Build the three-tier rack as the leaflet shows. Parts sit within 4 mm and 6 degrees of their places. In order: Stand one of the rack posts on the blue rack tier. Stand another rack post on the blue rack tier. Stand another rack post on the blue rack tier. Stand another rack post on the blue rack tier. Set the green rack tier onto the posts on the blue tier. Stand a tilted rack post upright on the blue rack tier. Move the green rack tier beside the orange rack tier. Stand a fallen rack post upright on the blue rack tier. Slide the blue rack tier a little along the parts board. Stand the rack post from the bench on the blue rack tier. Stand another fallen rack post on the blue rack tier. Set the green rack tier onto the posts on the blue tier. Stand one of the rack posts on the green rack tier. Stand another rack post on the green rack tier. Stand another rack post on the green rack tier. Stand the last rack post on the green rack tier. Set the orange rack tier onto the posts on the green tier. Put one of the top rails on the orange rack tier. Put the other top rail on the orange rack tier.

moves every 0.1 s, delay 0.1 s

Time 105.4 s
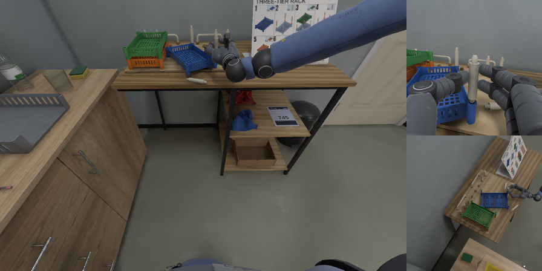C546 R516564454480499598598500520013t500481676i515517678m485516677e630495344

R499508499
R499504499
hold
hold
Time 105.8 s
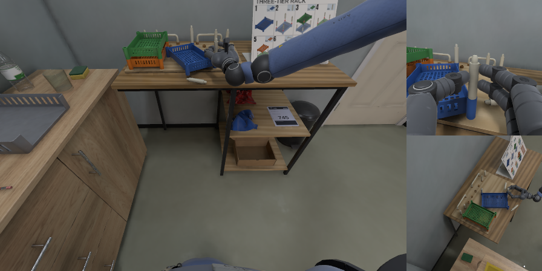C546 R516567455480499598598500520013t500481676i515517678m485516677e628496346

R499499499t500504499i500497499m500495498
Rt500501500i500499500m500498500
Rt500499500i500501500m500501500
Rt500498500i500502500m500502500
Rt500497500i500504500m500504500
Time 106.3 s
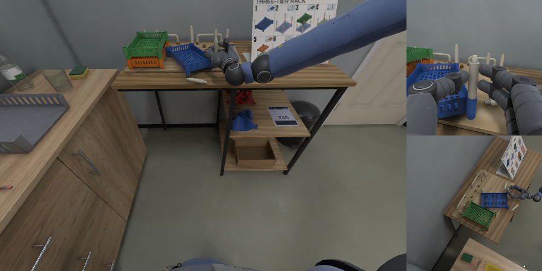C546 R516567455480499598598500520015t500480676i515517678m485517678e628496346

Rt500496500i500505500m500505500
Rt500495500i500507500m500506500
Rm500505500
hold
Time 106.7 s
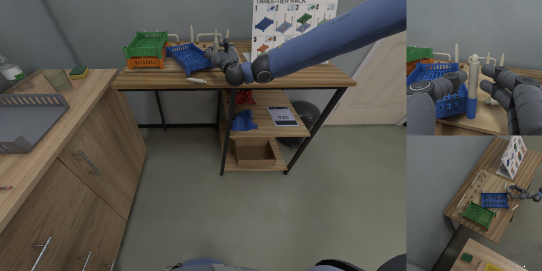C546 R516567455480499598598500520024t500476676i515522678m485522678e628496346

hold
R499498499
Rm500501500
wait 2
R501496490t500493500i500506500m500506500
